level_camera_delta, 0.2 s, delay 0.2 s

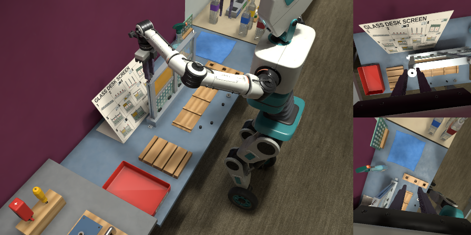R 269 990 1587, 0 100 0, 97 0 -25, 39. L -138 1021 1118, 0 100 0, 49 0 87, 29. Base. Camera 2108, -1 77 64, 100 1 0

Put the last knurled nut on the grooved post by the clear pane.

R500500500 L500510500500500500472 B500500500
